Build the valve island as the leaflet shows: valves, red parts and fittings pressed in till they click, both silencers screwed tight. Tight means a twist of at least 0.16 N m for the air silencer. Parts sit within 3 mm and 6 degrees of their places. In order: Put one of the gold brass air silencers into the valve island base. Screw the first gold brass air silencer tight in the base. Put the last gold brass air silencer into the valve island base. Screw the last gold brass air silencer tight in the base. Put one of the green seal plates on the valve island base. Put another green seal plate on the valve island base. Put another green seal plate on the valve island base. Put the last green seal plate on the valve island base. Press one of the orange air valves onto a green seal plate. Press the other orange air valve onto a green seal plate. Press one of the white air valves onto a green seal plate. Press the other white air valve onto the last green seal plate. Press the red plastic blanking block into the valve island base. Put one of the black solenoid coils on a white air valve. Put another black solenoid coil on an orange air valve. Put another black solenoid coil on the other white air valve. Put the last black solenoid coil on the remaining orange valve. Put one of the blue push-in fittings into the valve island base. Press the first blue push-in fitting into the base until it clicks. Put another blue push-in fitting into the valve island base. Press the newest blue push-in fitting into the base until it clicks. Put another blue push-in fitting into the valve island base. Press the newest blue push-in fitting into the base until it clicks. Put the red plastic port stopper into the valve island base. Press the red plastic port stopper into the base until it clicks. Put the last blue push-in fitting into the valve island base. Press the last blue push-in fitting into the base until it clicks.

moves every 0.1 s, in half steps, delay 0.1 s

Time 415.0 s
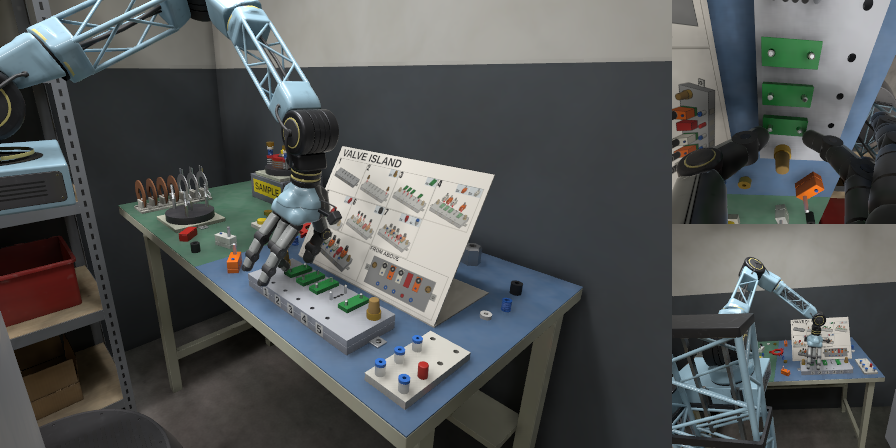C520 R483593454488599511426498433046t500466676i530610668m500535678r470609669e430453512

R498478502t500493500r500510492
R493464505500496500500
R470456514499482496500
R443458528497464492500r500503497e432440523
R415472543496448488500e411432532
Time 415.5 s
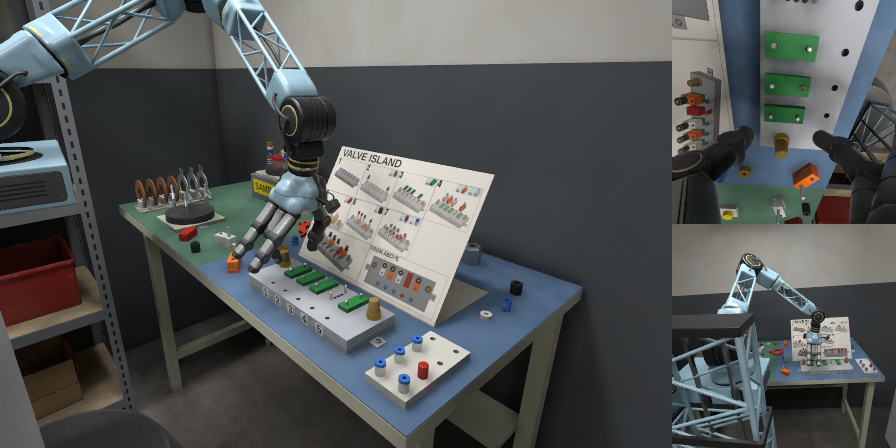C520 R481587456488599511430499429070t500453676i530624658m500546678r470622659e425447512

R400488551496438486500e403430529
R394500554494434487500
R394504552493436489500
R402510551491440491500
R413514544491448493500
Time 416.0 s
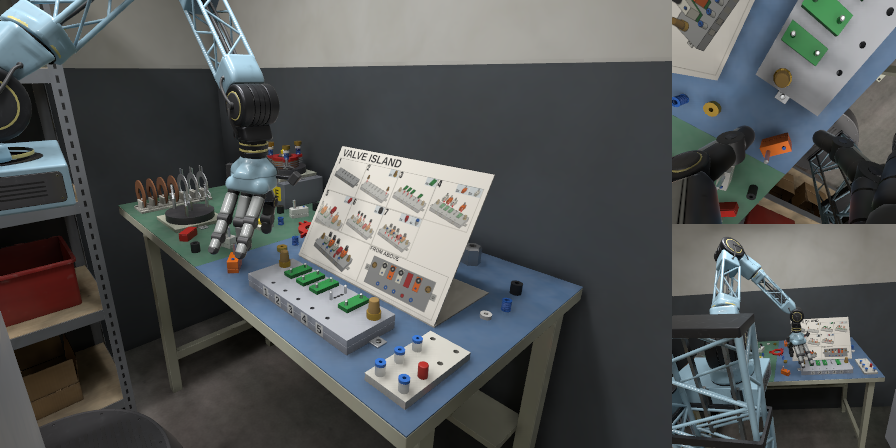C520 R454584469497600502481501402070t500453676i530624657m500546678r470623659e397426518

R439518530494462497500e459482509
R462520519496476499500
R483516508
R494506503
hold
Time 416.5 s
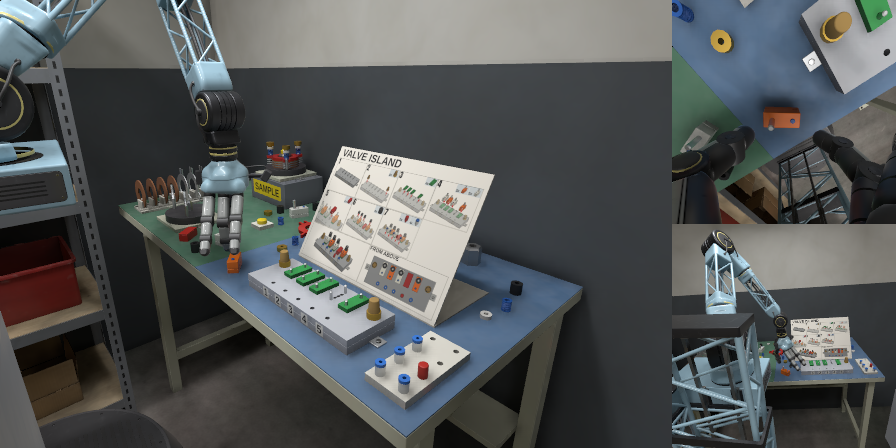C520 R442588475501600497506497400070t500453676i530624657m500546678r470623659e391424519

hold
R502516502500498500500
R502534502502496500500
R502552500
R502560500e551542507
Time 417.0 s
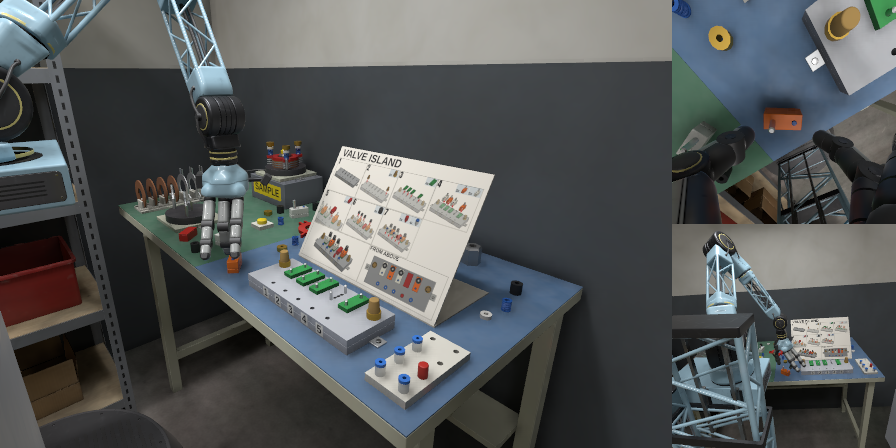C520 R443591475500600497508497400070t500453676i530624657m500546678r470623659e394426519

R500554500e542542513
R500540500500500500500e531530508
R498520500e518514500
hold
hold
